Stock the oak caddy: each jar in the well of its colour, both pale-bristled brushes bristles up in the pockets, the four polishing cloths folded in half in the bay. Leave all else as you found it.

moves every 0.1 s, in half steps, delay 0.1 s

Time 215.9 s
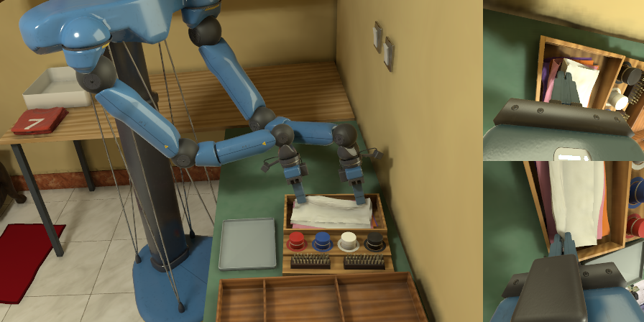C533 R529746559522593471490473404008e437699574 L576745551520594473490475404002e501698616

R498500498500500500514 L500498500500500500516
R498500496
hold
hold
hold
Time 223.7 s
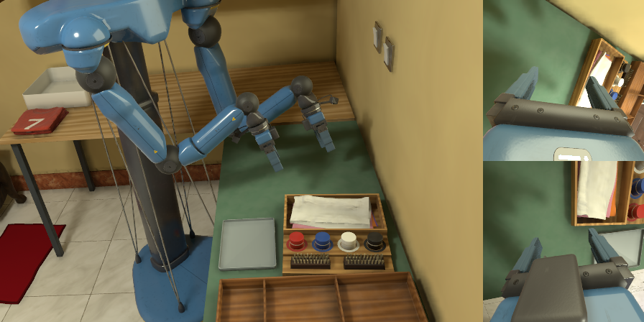C533 R511722582536591482505479402094e421708579 L556722602534587465506461408094e473715645

hold
hold
hold
hold
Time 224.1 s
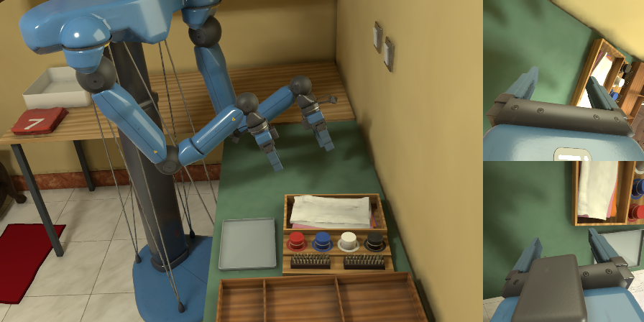C533 R511722582536592483506479402094e421708579 L556722603534587465507461408094e473715645

hold
hold
hold
hold
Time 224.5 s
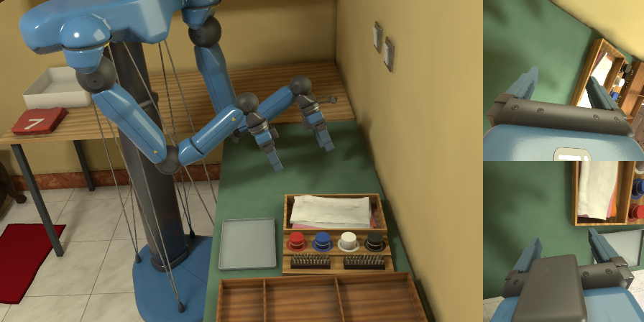C533 R511722582536592483506479402094e421708579 L556722603534587465507461408094e473715645

hold
hold
hold
hold
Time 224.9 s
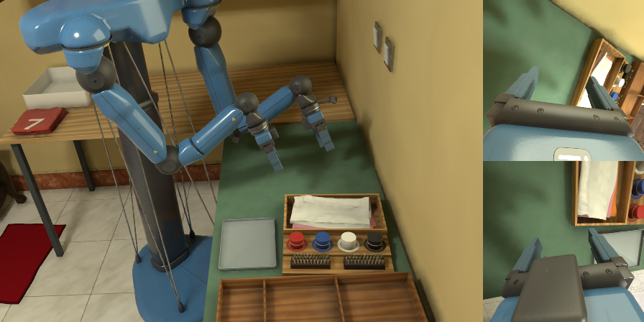C533 R511722582536592483506479402094e421708579 L556722603534587465507461408094e473715645

done
